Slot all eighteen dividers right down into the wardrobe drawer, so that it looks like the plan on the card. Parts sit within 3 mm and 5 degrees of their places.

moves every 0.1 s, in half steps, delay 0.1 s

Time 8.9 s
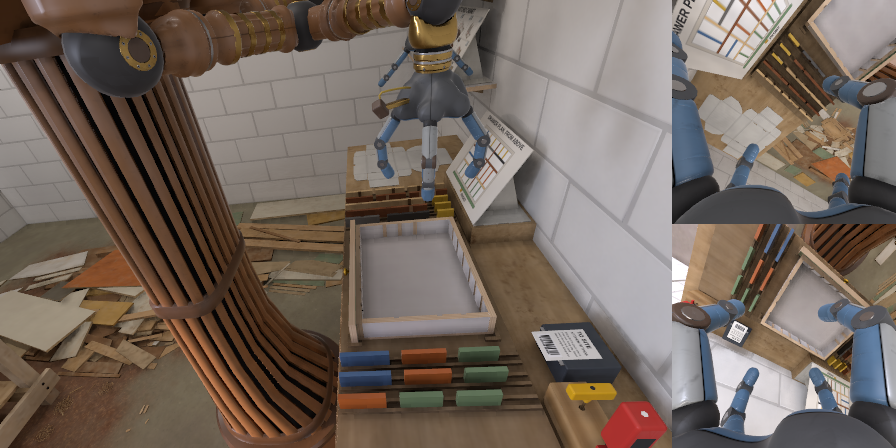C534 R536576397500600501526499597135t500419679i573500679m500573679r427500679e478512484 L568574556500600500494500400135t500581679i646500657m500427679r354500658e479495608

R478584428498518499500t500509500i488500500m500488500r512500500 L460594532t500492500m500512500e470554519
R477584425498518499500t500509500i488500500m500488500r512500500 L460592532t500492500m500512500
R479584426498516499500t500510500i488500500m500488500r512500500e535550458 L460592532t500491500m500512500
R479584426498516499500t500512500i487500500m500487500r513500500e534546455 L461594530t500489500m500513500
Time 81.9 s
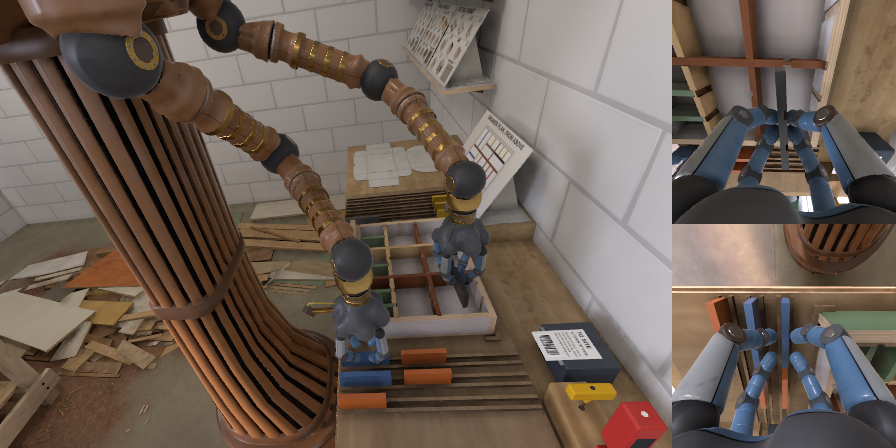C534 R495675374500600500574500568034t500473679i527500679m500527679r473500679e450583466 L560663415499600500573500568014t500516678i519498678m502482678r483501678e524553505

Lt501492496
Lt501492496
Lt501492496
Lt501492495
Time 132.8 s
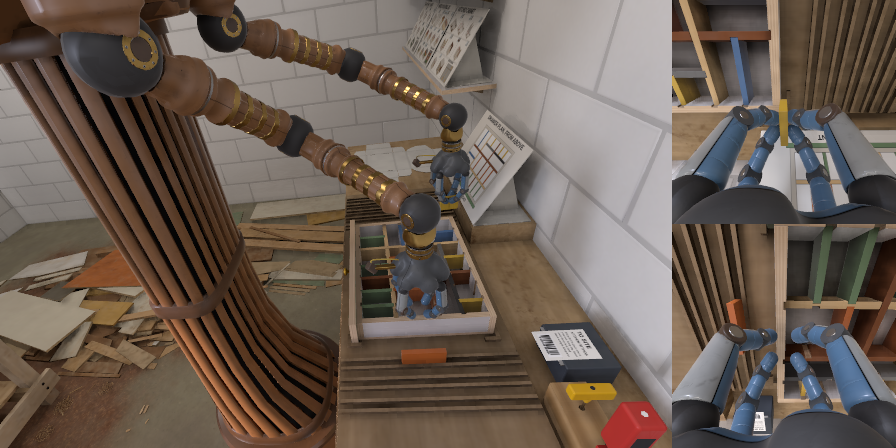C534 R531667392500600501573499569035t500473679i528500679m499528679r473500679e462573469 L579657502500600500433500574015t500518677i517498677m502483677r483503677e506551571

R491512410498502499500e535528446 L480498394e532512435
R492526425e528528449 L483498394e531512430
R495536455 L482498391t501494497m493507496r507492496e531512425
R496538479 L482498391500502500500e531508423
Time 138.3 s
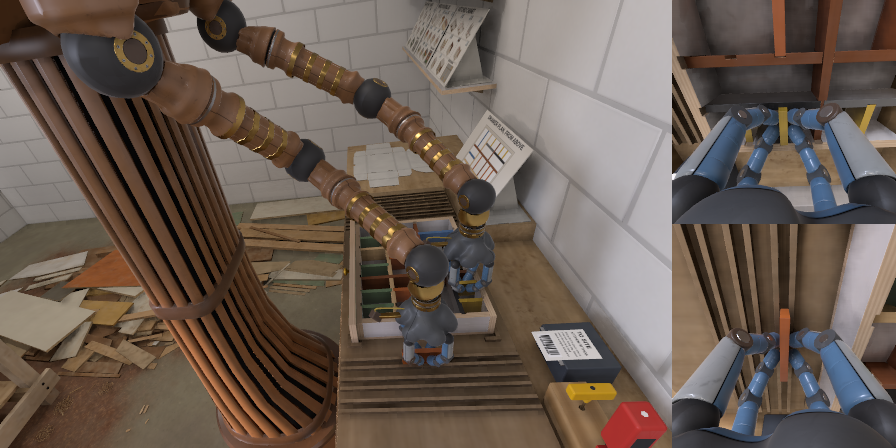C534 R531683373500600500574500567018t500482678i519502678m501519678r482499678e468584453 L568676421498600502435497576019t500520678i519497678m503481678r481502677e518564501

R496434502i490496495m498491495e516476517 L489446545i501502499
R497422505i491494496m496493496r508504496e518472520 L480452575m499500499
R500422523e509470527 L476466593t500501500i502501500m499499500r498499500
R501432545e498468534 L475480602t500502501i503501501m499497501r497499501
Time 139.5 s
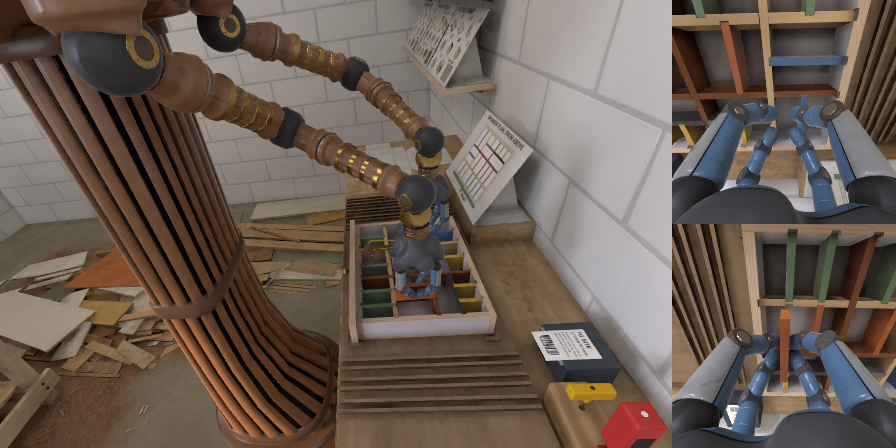C534 R532663408499600500572500569015t500483678i517502678m502517677r483499677e456569475 L554662479500600501434499575030t500524679i525500679m500475679r476500679e508557562

R497522501i491491495m494492496r508506496 L473492603e453480581
L473492603500500500500e450474578
L472492604e445476574
L472492604e444476569
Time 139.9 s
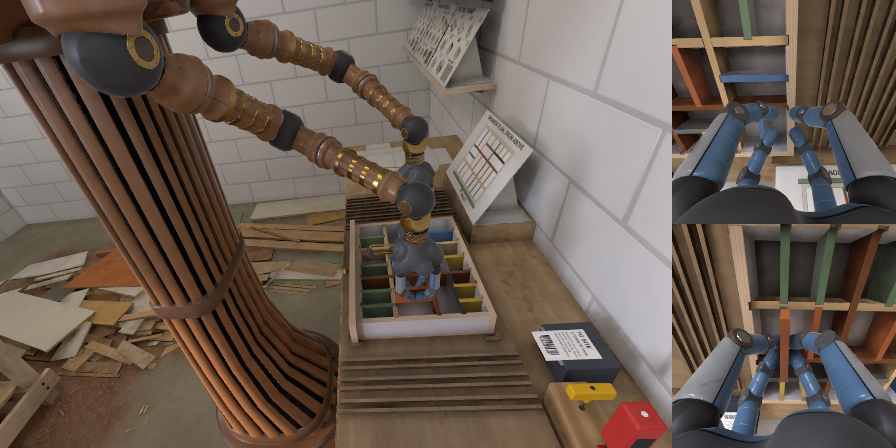C534 R532667409499600501572500569015t500483678i517502678m502517677r483499677e455570474 L549661502500600500434500575030t500524679i525500679m500475679r476500679e497553581

Rm493492496r508507496 L473492603e444474564
L474492604e442472561
L473490603e440472557
L473490603e439470554
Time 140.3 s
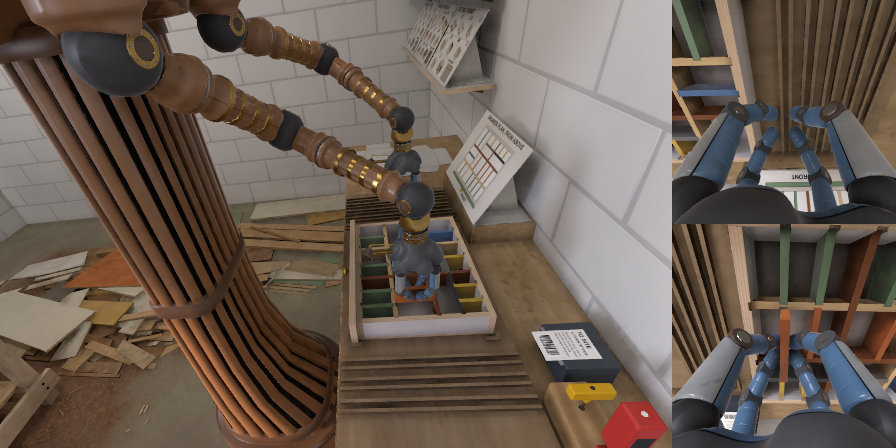C534 R532667409499600501572500569016t500483678i517502678m502518677r483499677e456570474 L543659526500600500434500575030t500524679i525500679m500475679r476500679e484547596

L475492599500500500500e440472548
L475492595e445472541
Rt501507496m492492496r508508495 L479492574e456478530
L486494550e470486519
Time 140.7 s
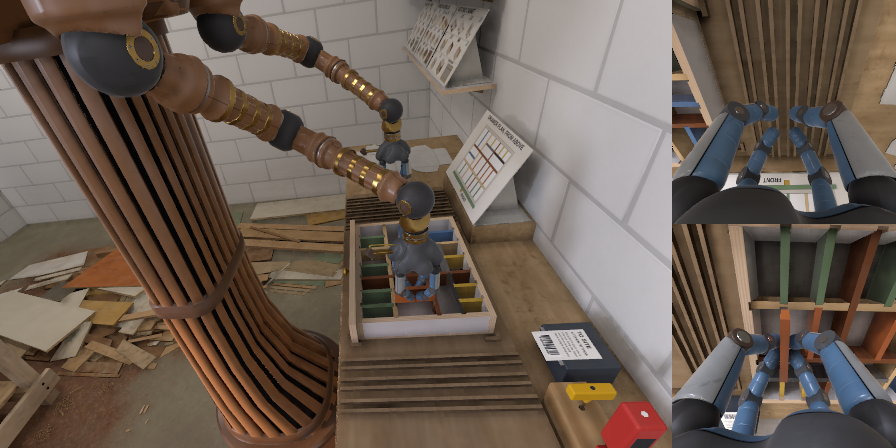C534 R532667409499600501572500569016t500483678i517502678m502518677r483499677e456570474 L538658547501600500434500575030t500524679i525500679m500475679r476500679e469540607

L493498524e489494507
hold
hold
hold
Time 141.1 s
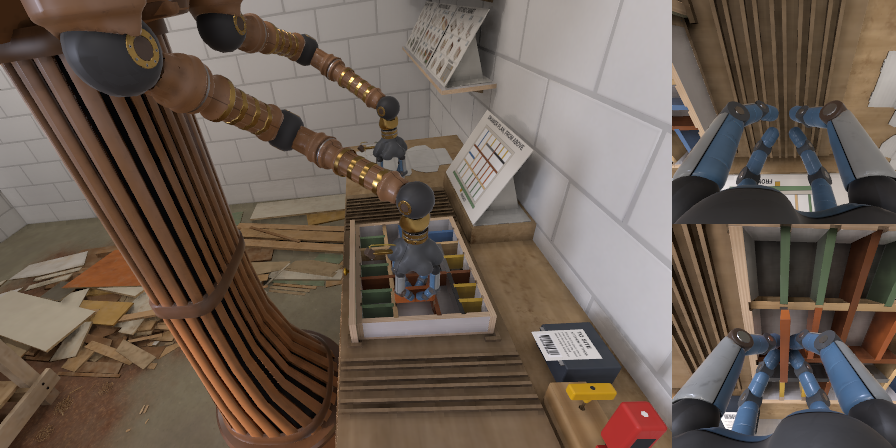C534 R532667409499600501572500569016t500483678i517502678m502518677r483499677e456570474 L537658552500600500434500575030t500524679i525500679m500475679r476500679e465538610

R498498499
hold
hold
L498498496
hold
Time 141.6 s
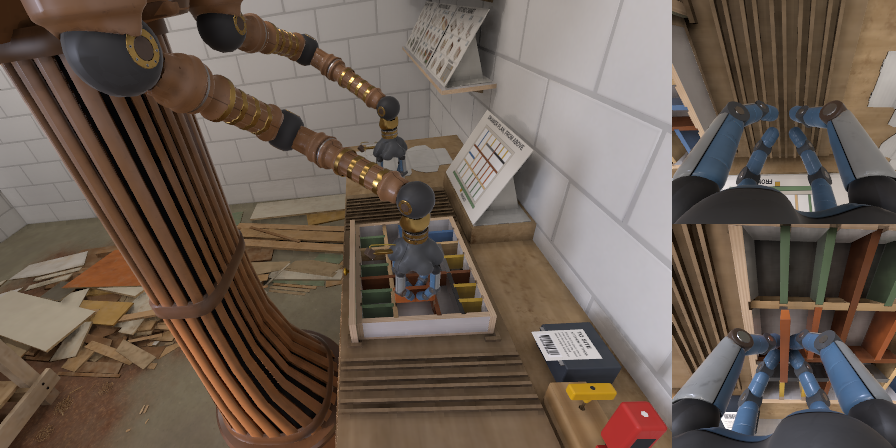C534 R532667409499600501572500569016t500483678i517502678m502518677r483499677e456570474 L537658552500600500434500575030t500524679i525500679m500475679r476500679e465538610

hold
hold
R498500496
R496504495
R496506495501502498500
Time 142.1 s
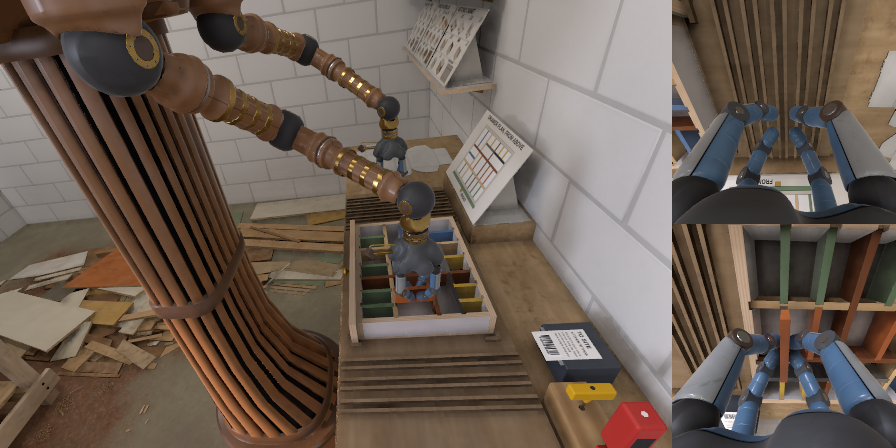C534 R532667409499600501572500569016t500483678i517502678m502518677r483499677e456570474 L537658552500600500434500575030t500524679i525500679m500475679r476500679e466538610

R498508496
R499508497
R498508499
R498508499
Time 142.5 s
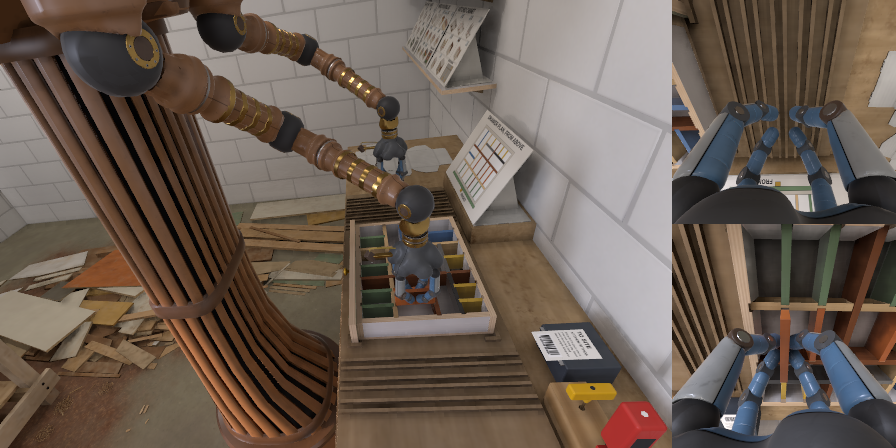C534 R532669408500600501573499569016t500483678i517502678m502518677r483499677e456571473 L537658552500600500434500575030t500524679i525500679m500475679r476500679e465538610

R498508499
R498506499
hold
hold
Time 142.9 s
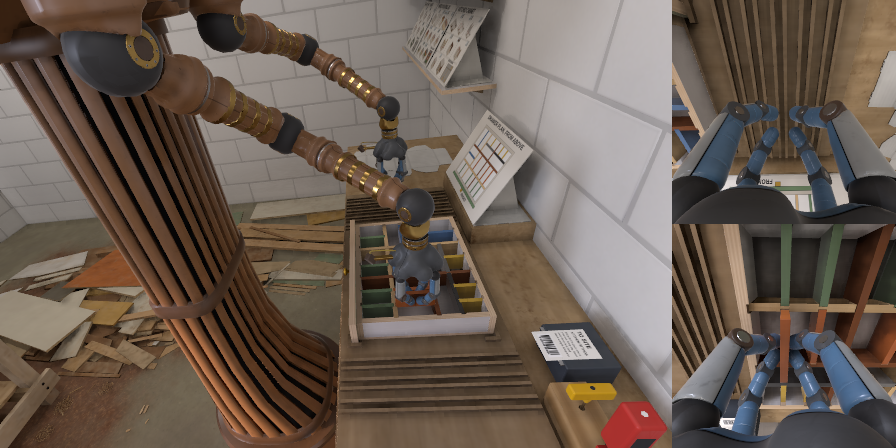C534 R532671408500600501573499569016t500483678i517502678m502518677r483499677e456572473 L537658552500600500434500575030t500524679i525500679m500475679r476500679e465538610

R497498498
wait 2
R498514499
R498530499
R498536496
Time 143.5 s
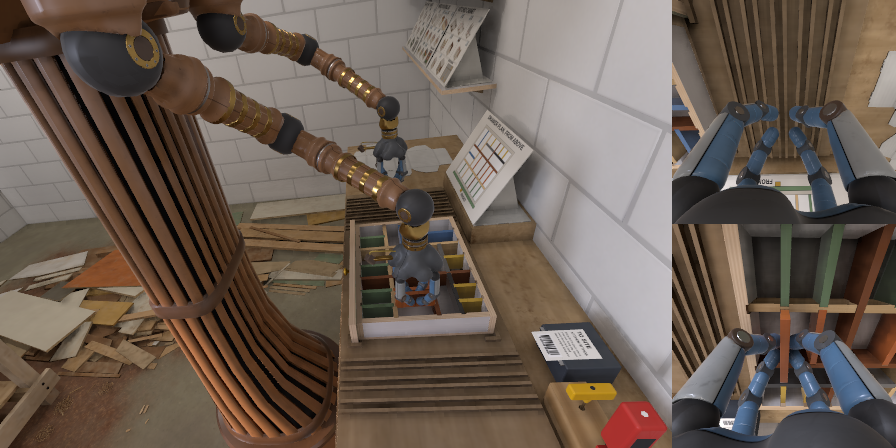C534 R532672408500600501573499569016t500483678i517502678m502518677r483499677e455572473 L537658552500600500434500575030t500524679i525500679m500475679r476500679e466538610

R498536496e503510490
R497528498
R498520499t501506497i493496496m496494496r506504497
R498512499t500502499i498498499m498498499r502502499
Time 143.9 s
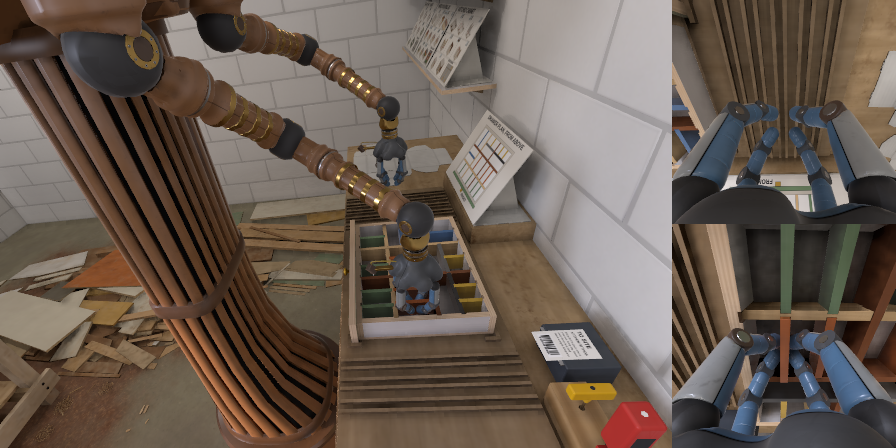C534 R532680408500600501573499569016t500483678i517502678m502518677r483499677e456575470 L537658552500600500434500575030t500524679i525500679m500475679r476500679e465538610

Rt500499500i501500500m500501500r499500500
R497500498t500498500i501499500m500501500
R497496498t500498500i502499500m499502500r498501500
R498478499t500498500i503499500m499503500r497501500
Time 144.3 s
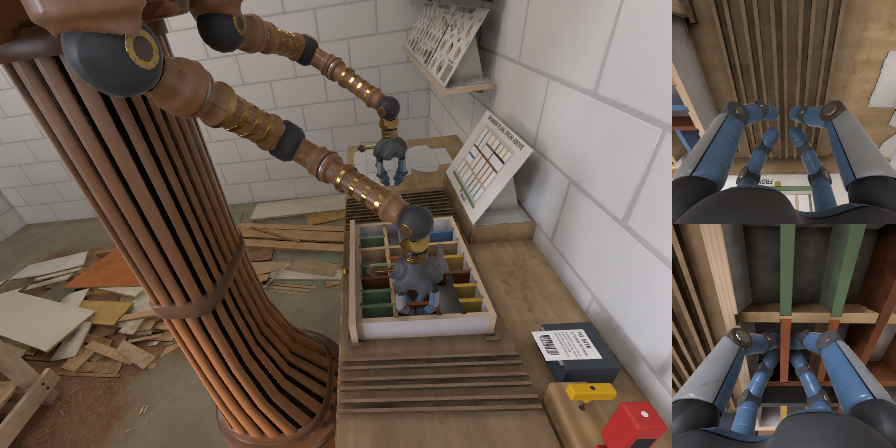C534 R532682408500600501573499569018t500481678i519504678m503519678r482498677e456576470 L537658552500600500434500575030t500524679i525500679m500475679r476500679e465538610

R498456499t500498500
R498436499t500492500i509498500m499508500r491501500e504472521
R497424498t500492501i508498501m499508501r492501501e507468523
R494418491t500493501i507498501m499507501r493501502e506470520
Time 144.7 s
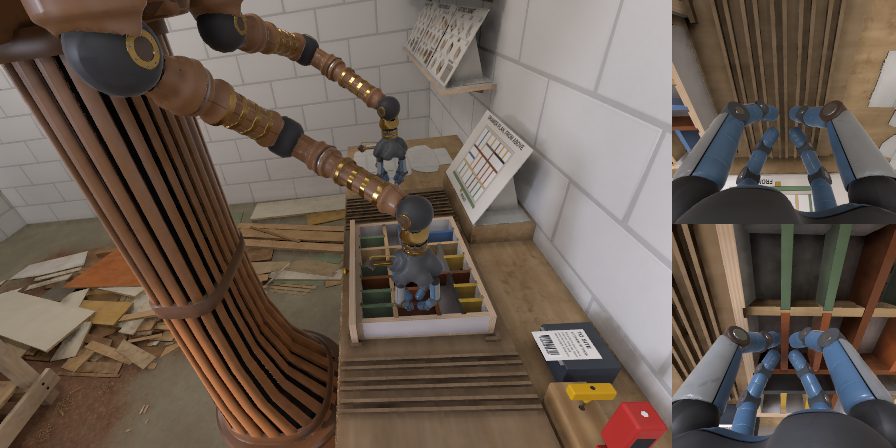C534 R532673408501600501573499569026t500477678i522502678m502523678r478499677e455573472 L537658552500600500434500575030t500524679i525500679m500475679r476500679e465538610

R492414483m499503501e508472517
R486414473499500502500r498500501e513474513
R481414462e516476508
R476416455e520480503
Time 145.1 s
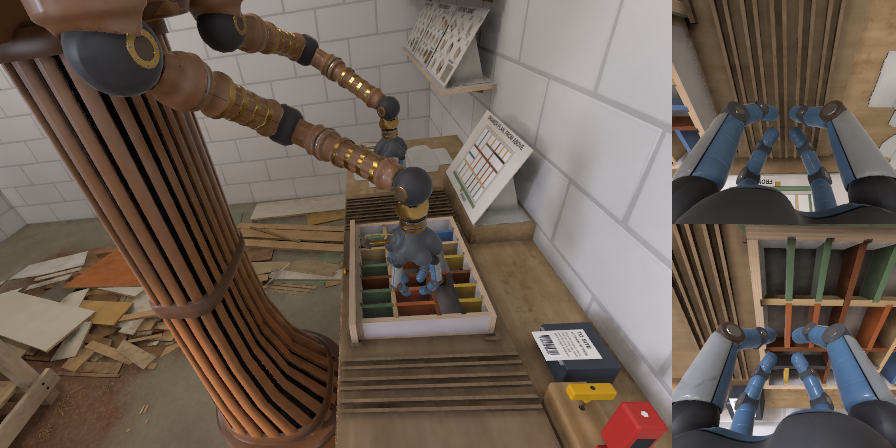C534 R530654405501600501573499569039t500471679i529501679m501529679r471500679e456566477 L537658552500600500434500575030t500524679i525500679m500475679r476500679e466538610

R477420453e524484498
R481440462m500501500e523488497
R485458475
R492478486
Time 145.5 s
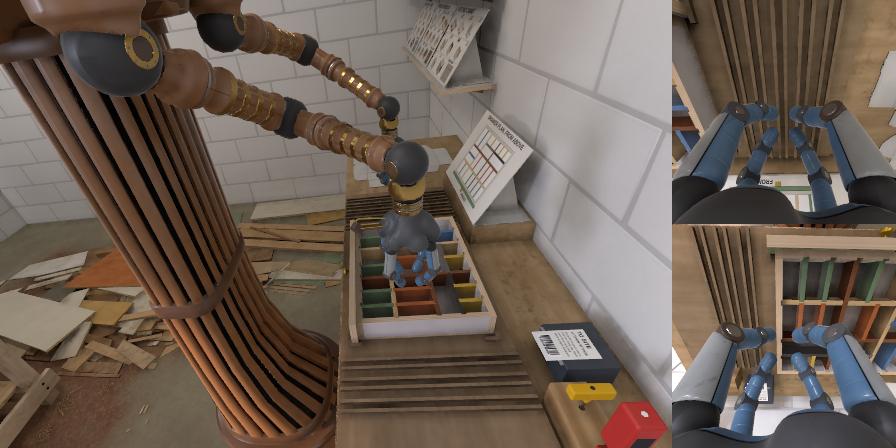C534 R526638397501600501573499569039t500470679i529501679m500529679r471500679e460563477 L537658552500600500434500575030t500524679i525500679m500475679r476500679e466538610

hold
hold
hold
hold
